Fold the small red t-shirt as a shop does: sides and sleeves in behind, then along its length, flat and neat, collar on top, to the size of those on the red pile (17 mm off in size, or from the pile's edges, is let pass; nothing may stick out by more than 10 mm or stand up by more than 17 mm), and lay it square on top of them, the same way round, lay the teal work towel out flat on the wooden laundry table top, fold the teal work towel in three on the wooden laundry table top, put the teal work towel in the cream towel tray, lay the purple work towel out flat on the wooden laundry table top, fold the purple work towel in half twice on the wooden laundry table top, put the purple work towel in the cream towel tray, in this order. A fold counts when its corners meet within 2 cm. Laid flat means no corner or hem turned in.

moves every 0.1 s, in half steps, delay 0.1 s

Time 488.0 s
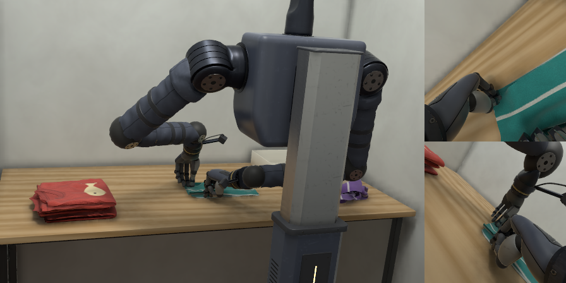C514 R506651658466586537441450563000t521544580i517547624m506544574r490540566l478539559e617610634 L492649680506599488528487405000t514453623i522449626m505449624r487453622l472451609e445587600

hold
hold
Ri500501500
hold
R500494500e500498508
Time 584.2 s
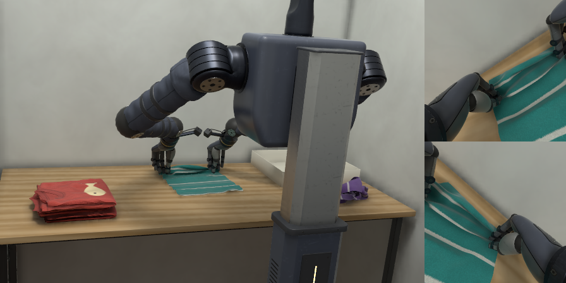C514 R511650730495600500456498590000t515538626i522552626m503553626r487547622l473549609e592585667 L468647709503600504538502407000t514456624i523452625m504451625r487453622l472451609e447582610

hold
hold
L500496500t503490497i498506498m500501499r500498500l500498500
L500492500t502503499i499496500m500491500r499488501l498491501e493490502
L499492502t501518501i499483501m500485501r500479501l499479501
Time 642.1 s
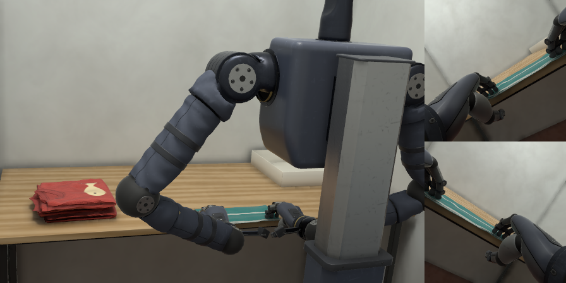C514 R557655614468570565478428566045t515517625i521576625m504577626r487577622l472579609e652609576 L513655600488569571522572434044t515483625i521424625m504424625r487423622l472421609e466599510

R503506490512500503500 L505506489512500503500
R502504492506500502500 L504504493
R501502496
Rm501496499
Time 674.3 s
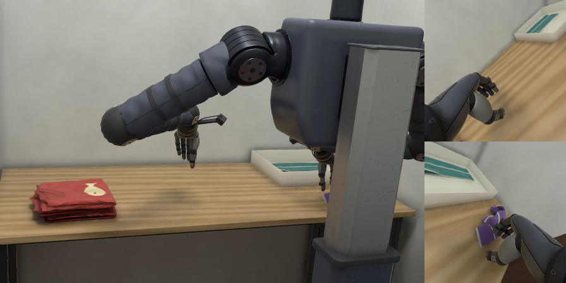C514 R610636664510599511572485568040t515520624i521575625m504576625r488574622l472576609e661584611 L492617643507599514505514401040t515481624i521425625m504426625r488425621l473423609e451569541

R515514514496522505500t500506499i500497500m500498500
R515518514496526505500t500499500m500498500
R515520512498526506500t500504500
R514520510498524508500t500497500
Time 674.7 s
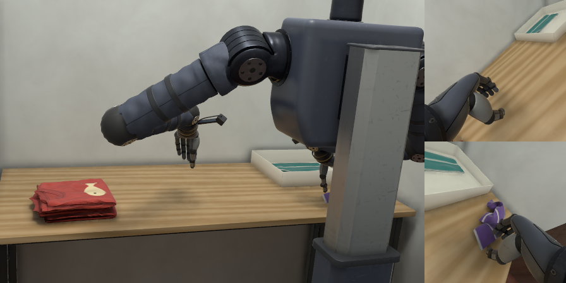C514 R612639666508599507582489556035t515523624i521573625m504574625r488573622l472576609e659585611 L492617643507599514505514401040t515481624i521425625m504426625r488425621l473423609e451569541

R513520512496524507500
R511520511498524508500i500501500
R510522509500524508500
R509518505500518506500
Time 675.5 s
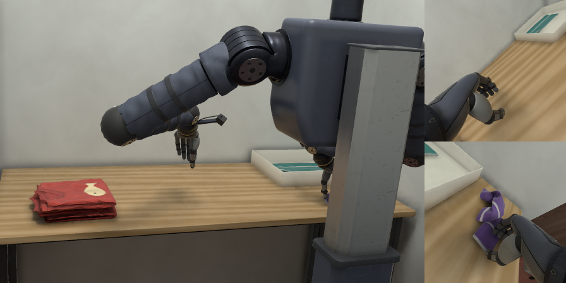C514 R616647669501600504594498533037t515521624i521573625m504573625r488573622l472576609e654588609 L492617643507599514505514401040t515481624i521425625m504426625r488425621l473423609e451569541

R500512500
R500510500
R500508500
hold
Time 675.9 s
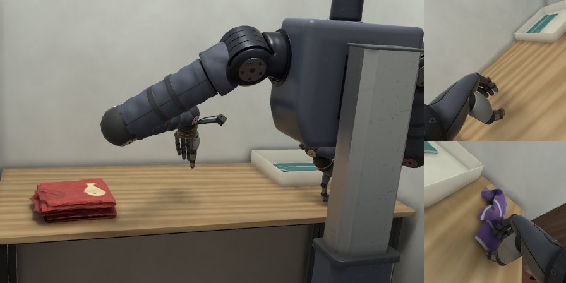C514 R616649669501600504594498533037t515521624i521573625m504573625r488573622l472576609e654588609 L492617643507599514505514401040t515481624i521425625m504426625r488425621l473423609e451569541

R498506499
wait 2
R500506500500500500500
R500508500501500496500
hold
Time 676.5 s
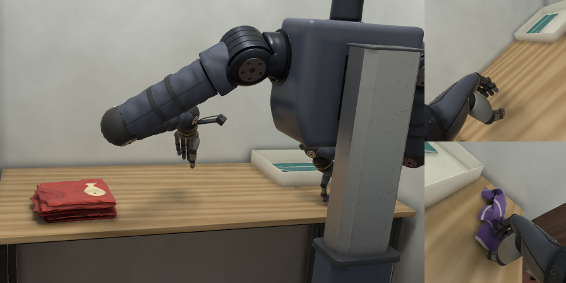C514 R616649669502600505594497533037t515521624i521573625m504573625r488573622l472576609e653589609 L492617643507599514505514401040t515481624i521425625m504426625r488425621l473423609e451569541

Ri501500501
hold
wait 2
R502508501t500504501i500494500m500496501r500495500l500495500
R504508501t500504500m500496500
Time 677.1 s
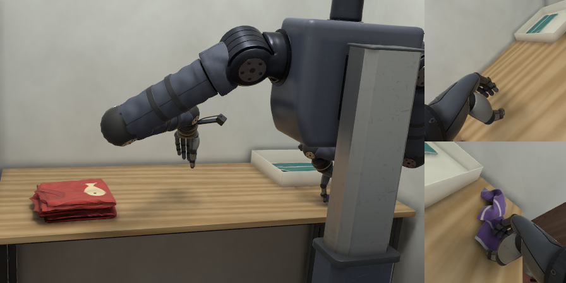C514 R616650669504600505594495533037t515521624i521572626m504573625r488573622l472576609e652589609 L492617643507599514505514401040t515481624i521425625m504426625r488425621l473423609e451569541

R504508501t500504500i500493499m500495500r500495500
R502508501t500505500i500493500m500495500r500495500l500495500
R502508501m500495500r500495500l500495500
Rt500504500i500494500m500496500r500495500l500495500
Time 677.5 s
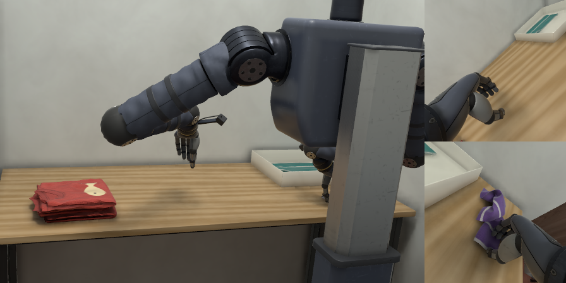C514 R617649670504600506594494533025t515526624i521566626m504566625r488566622l472569609e653589609 L492617643507599514505514401040t515481624i521425625m504426625r488425621l473423609e451569541

R500508500t500505500i500492499m500495500r500495500l500494500
R502508501t500505500i500492499m500495500r500495500l500494500e505496504
Rt500505500i500499499m500495500r500495500l500494500
R502508499t500505500m500495500r500495500l500494500
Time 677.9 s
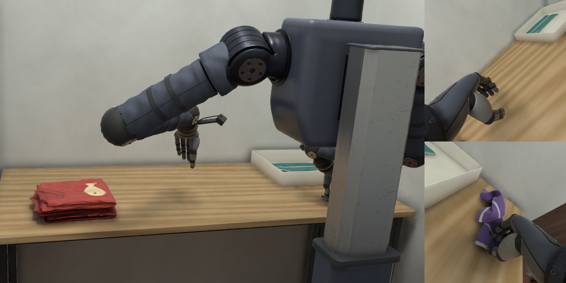C514 R618649670504600506594495533016t515530625i521560626m504562625r488560622l472562609e654588610 L492617643507599514505514401040t515481624i521425625m504426625r488425621l473423609e451569541

R502508499t500505500i500501500m500495500r500495500l501494500
Rt500506499i500501500m500495500r500495500l501494500
R504508499t500506499m500498500r500494500l500494500
Rt500506500m500501500r500494500l500494500
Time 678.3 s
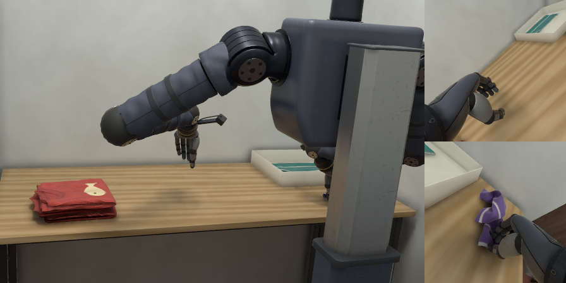C514 R618649670503600505594495533009t515535625i521560625m504558625r488554622l473555610e654588610 L492617643507599514505514401040t515481624i521425625m504426625r488425621l473423609e451569541

Ri500502501m500501500r500495500
R502508499t500507499
Rt500509499
Rt500506499i501500500r500506500l500503500
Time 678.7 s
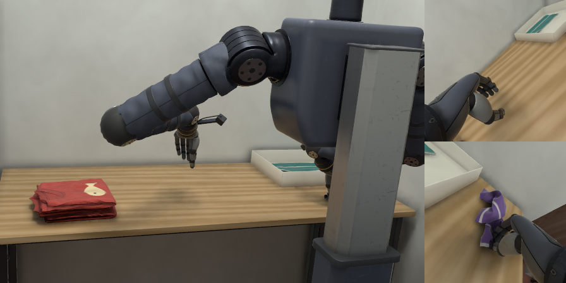C514 R618649670503600505594495533006t515538625i521561625m504558625r488548622l472549610e655588610 L492617643507599514505514401040t515481624i521425625m504426625r488425621l473423609e451569541

Rt500509497i500497500m500498500l500507500
Rt501514495i500494499m500496499
Rt501515494i500494498
Rm500496499l500501500
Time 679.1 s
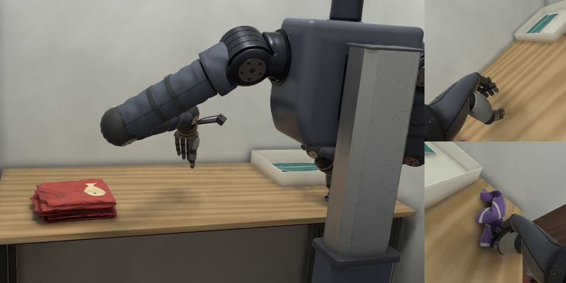C514 R618649670503600505594495533001t515542625i521559625m504557625r488553622l472555610e655588610 L492617643507599514505514401040t515481624i521425625m504426625r488425621l473423609e451569541

hold
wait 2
R502504501
R502498501498498499500
R502488501500496500500
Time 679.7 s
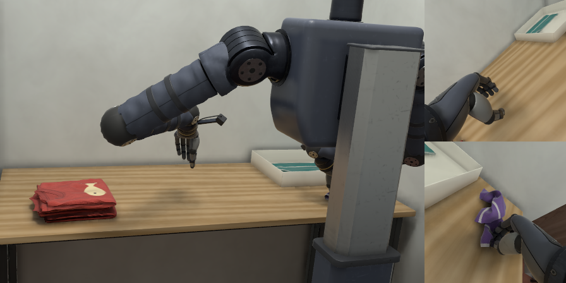C514 R618649670503600505594495534000t516544624i521559625m504557625r488554622l472556610e655588610 L492617643507599514505514401040t515481624i521425625m504426625r488425621l473423609e451569541

R501478498500496500500
R497470497500492500500
R494466498500486500500
R490468499500482500500
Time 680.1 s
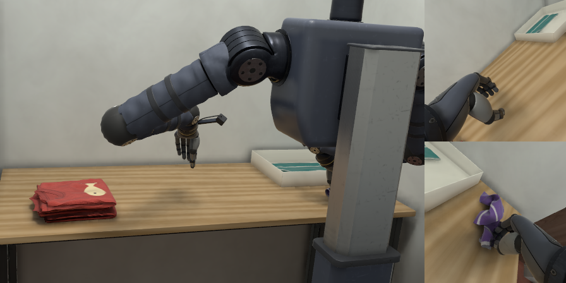C514 R618644670503600505592495539000t516544624i521559625m504557626r488554622l472556610e657587610 L492617643507599514505514401040t515481624i521425625m504426625r488425621l473423609e451569541

R484470498500478500500
R480470497500474500500
R480472499501474498500
R478472498501474498500
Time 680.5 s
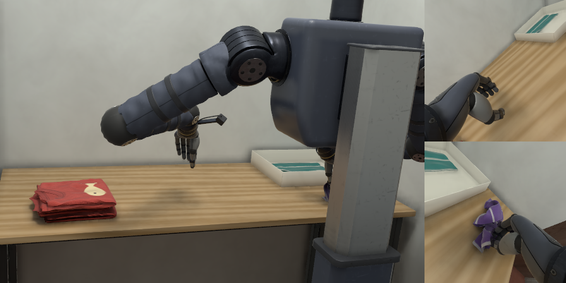C514 R615638669502600506584495554000t516545624i521559625m504557625r488554622l472556610e660584611 L492617643507599514505514401040t515481624i521425625m504426625r488425621l473423609e451569541

R476474498500474500500e512484509
R476476496502474501500e512484509
R476478496502474501500
R476478496501476498500
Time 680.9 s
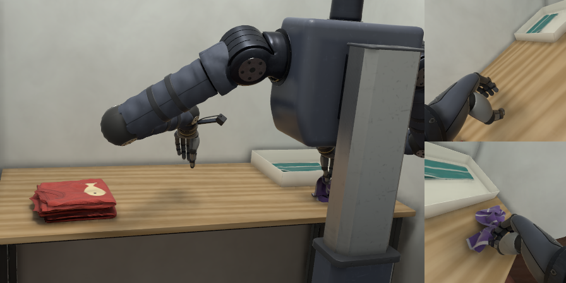C514 R609632669502600507570494571000t516545624i521559625m504557625r488554622l472556610e663581613 L492617643507599514505514401040t515481624i521425625m504426625r488425621l473423609e451569541

R478482498501478498500
R482488497500484500500
R490492499500490500500
hold
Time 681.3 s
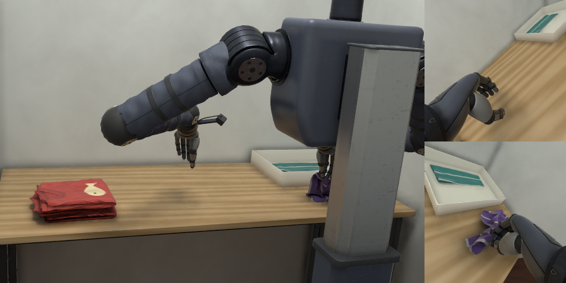C514 R605629668502600507561493579000t516545624i521559625m504557625r488554622l472556610e664580614 L492617643507599514505514401040t515481624i521425625m504426625r488425621l473423609e451569541

hold
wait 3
R498496499502498501500
R494490498502496501500
R492482500502494499500
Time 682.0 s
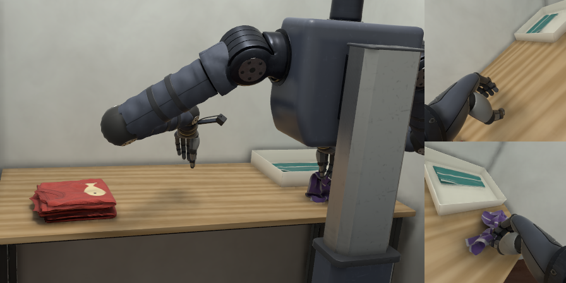C514 R605628668501600508560493580000t516545624i521559625m504557625r488554622l472556610e664579614 L492617643507599514505514401040t515481624i521425625m504426625r488425621l473423609e451569541

R487474503502490499500
R481464503502486499500
R477454502505482497500
R474448503507480498500e501482521
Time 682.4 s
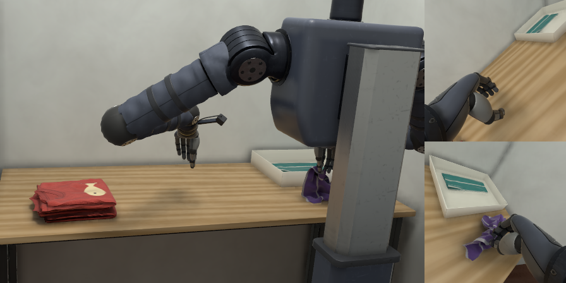C514 R601621669502599510553490584000t516545624i521559625m504557625r488554622l472556610e664578616 L492617643507599514505514401040t515481624i521425625m504426625r488425621l473423609e451569541

R472446505507478498500e498480524
R468446504505476497500e494482521
R466446503505476497500e490484520
R466446503507478498500e490484520 L500500500
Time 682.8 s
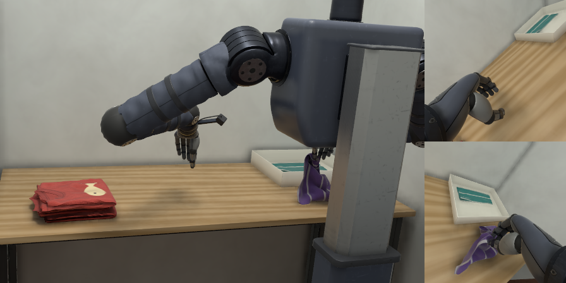C514 R595610670502599515538485592000t516545624i521559625m504557625r488554622l472556610e663574621 L492616643506599514505514401040t515481624i521425625m504426625r488425621l473423609e451569541

R465448505507478498500
R464448505509478498500
R464450505511478499500
R463450507511476499500
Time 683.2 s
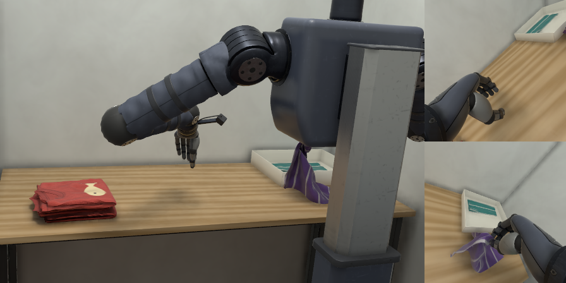C514 R588600671501598520524480595000t516545624i521559625m504557625r488554622l472556610e661571624 L492617643507599514505514401040t515481624i521425625m504426625r488425621l473423609e451569541

R461450506508476500500
R459452505508478500500
R459452507511478499500e485480523
R459454507511478499500
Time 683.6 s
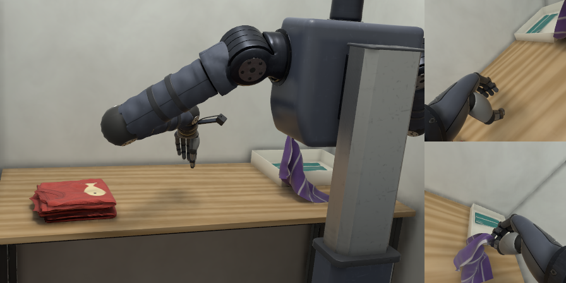C514 R578588673497596528505472596000t516545624i521559625m504557625r488554622l472556610e657567630 L492617643507599514505514401040t515481624i521425625m504426625r488425621l473423609e451569541

R459454505510478501500
R458456503510480501500
R456456503510480501500
R453458504508482502500
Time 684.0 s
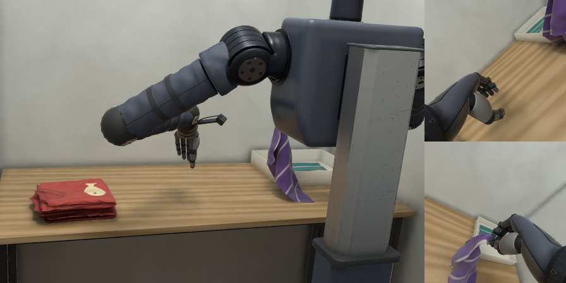C514 R569578674493594535490465593000t516545624i521559625m504557625r488554622l472556610e652564634 L492617643507599514505514401040t515481624i521425625m504426625r488425621l473423609e451569541

R453460504508482502500
R456462503508484502500
R458468501508486502500e479484515
R465474499508488502500
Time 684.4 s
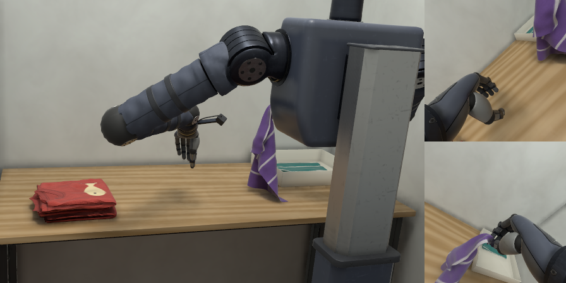C514 R559569675487591539479459589000t516545623i521559625m504557625r488554622l472556610e647561637 L492617643507599514505514401040t515481624i521425625m504426625r488425621l473423609e451569541

R473480499506490502500
R482488499501492502500
R489492501501496502500
R496496501
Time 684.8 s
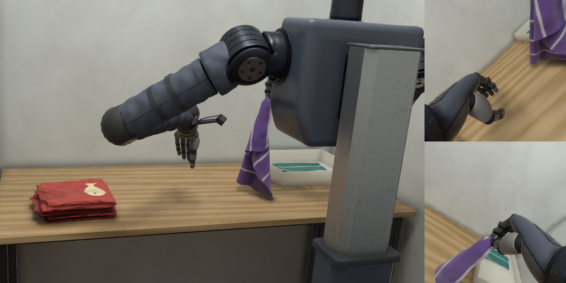C514 R554566675484590540473457586000t516545623i521559625m504556625r488554622l472556610e645560638 L492617643507599514505514401040t515481624i521425625m504426625r488425621l473423609e451569541

hold
hold
hold
hold
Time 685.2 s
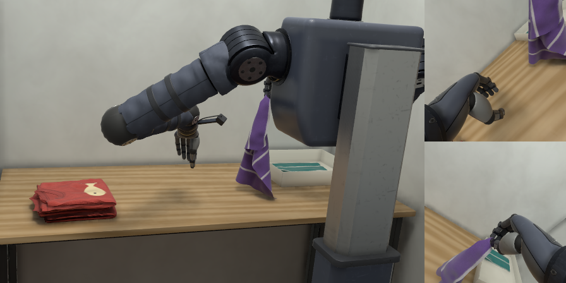C514 R553565675483590541473456586000t516545623i521559625m504556625r488554622l472556610e644560638 L492617643507599514505514401040t515481624i521425625m504426625r488425621l473423609e451569541

hold
hold
hold
hold
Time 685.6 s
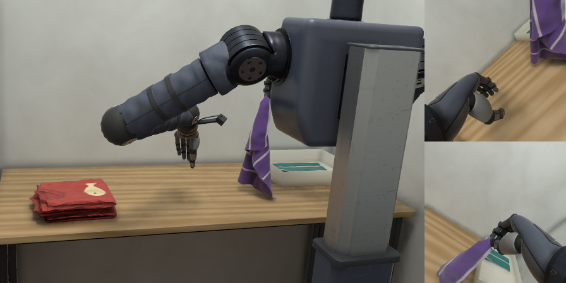C514 R553565675483590541473456586000t516545623i521559625m504556625r488554622l472556610e644560638 L492617643507599514505514401040t515481624i521425625m504426625r488425621l473423609e451569541

hold
hold
hold
hold
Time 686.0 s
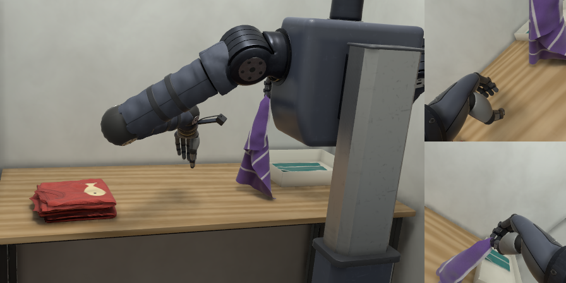C514 R553565675483590541473456586000t516545623i521559625m504556625r488554622l472556610e644560638 L492617643507599514505514401040t515481624i521425625m504426625r488425621l473423609e451569541

hold
hold
hold
hold
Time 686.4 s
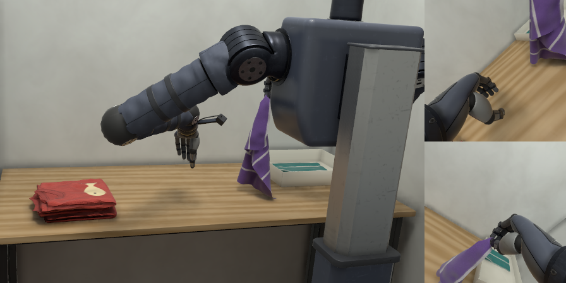C514 R553565675483590541473456586000t516545623i521559625m504556625r488554622l472556610e644560638 L492617643507599514505514401040t515481624i521425625m504426625r488425621l473423609e451569541

hold
hold
hold
R498498499 L495498495
R496498501 L489498487500502500500
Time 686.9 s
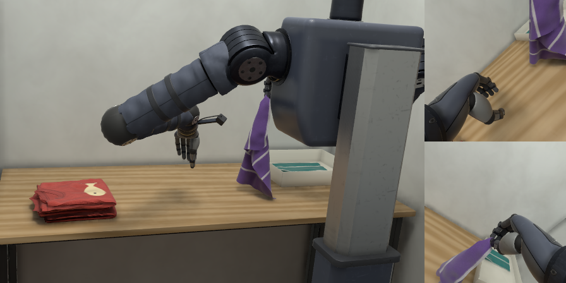C514 R553565675483590541473456586000t516545623i521559625m504556625r488554622l472556610e644560638 L492617643507599514505514401040t515481624i521425625m504426625r488425621l473423609e451568541

R491496504500502500500 L479498478500506500500
R486496507500504500500 L471498469500508500500
R481496509501504498500 L466498464500508500500
R477494510501506498500 L467500462500508500500
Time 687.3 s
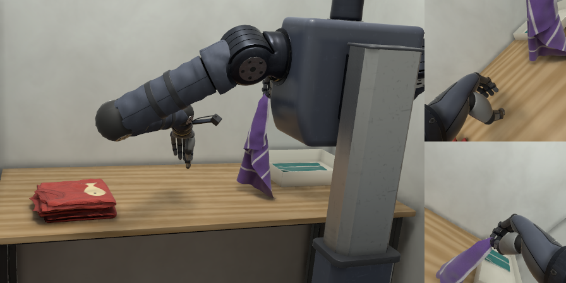C514 R551565676484590541475456586000t516545623i521559625m504556625r488554622l472556610e640560639 L487616638507599514500514401040t515481624i521425625m504426625r488425621l473423609e447562534

R472494513500506500500 L466498464500508500500
R469494516500508500500 L466498464500508500500
R462494519500510500500 L467498462500508500500
R457494520500510500500 L467498462500508500500
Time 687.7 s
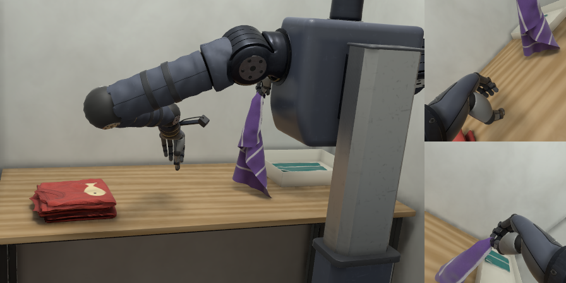C514 R545564679486590542478456587000t516545623i521559625m504556625r488554622l472556610e634559641 L481616631507599514495514401040t515481624i521425625m504426625r488425621l473423609e443555528

R454496523502510501500 L466498464500508500500
R454498523502510501500 L470498467500508500500
R454498523500510500500e445484504 L478500475498506499500
R454498523500510500500 L486500484498504499500
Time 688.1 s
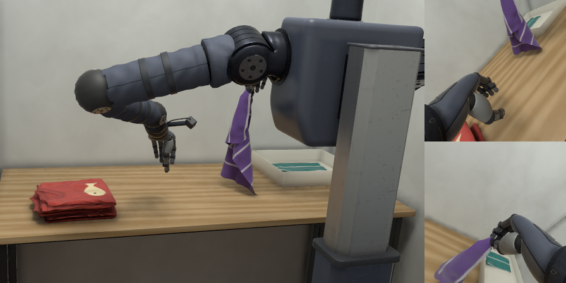C514 R535563684490590543486456589000t516545623i521559625m504556625r488554622l472556610e618557642 L473615622508599514489514402040t515481624i521425625m504426625r488425621l473423609e440544521

R452498524499512502500 L491498494
R450500524501512502500
R447502527502512501500
R445506528500512500500
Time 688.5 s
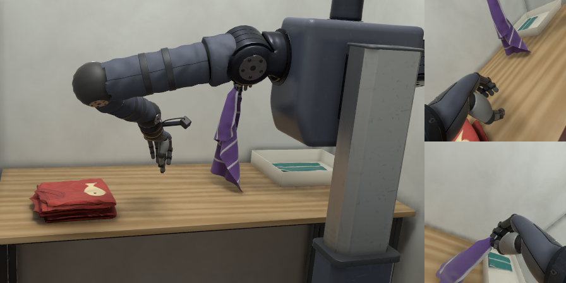C514 R524563690493590543494456590000t516545623i521559625m504556625r488554622l472556610e605554640 L472615621508599513487514402040t515481624i521425625m504426625r488425621l473423609e440543520

R445508527500514500500e431470487
R448512523502514501500e436458491
R459512520502512501500e447462490
R475514514499512502500e458474488
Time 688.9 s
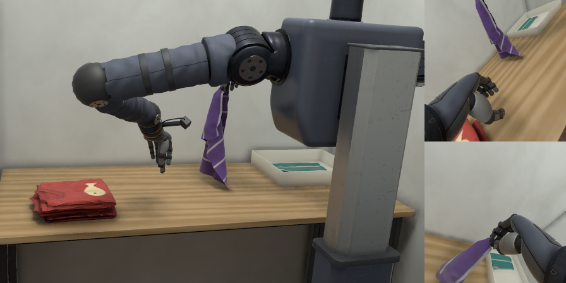C514 R513565696498590544503456590000t516545623i521559625m504556625r488554622l472556610e591546638 L472615621508599513487514402040t515481624i521425625m504426625r488425621l473423609e440543520

R491522502498514501500e474482491
R505534491496516501500e485490494
R509544482493514502500e492496498
R512550478491514502500e498496499
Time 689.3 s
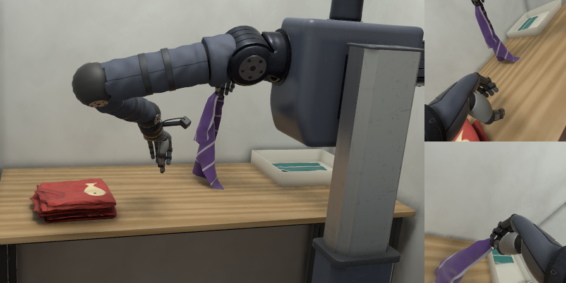C514 R511571695502591542513458590000t516545623i521559625m504556625r488554622l472556610e587544636 L472615621508599513487514402040t515481624i521425625m504426625r488425621l473423609e440543520

R515550477491514502500e500498500
R516544478492512500500e502500501
R519540476494510500500e507500504
R521538475493510502500e511502505
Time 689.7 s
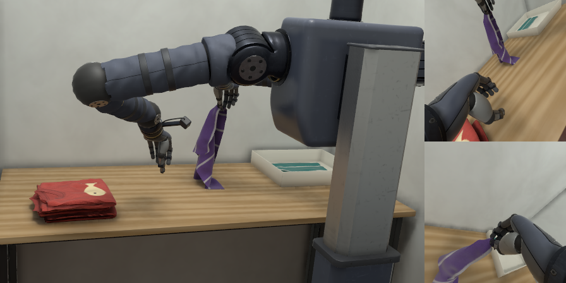C514 R514581691505593537521463591000t516545623i521559625m504556625r488554622l472556610e587544636 L472615621508599513487514402040t515481624i521425625m504426625r488425621l473423609e440543520

R523538475493508502500e513508506
R524536473493508502500e516520502
R524536471494508500500e515524500
R524536471494510500500
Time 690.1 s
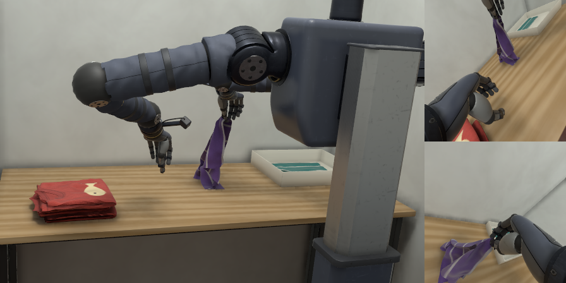C514 R519589685505594532527467590000t516545623i521559625m504556625r488554622l472556610e590546637 L472615621508599513487514402040t515481624i521425625m504426625r488425621l473423609e440543520

R526536472493508502500
R526534472491508502500
R528534474491506502500
R526532474493506502500
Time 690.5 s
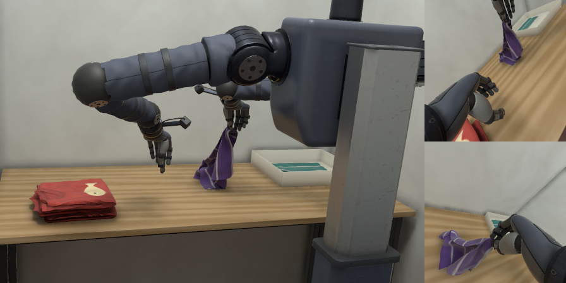C514 R525598678506596526534473590000t516545623i521559625m504556625r488554622l472556610e595553637 L472615621508599513487514402040t515481624i521425625m504426625r488425621l473423609e440543520

R528532474493506502500
R526530474493504502500
R525528476493504502500
R522524479
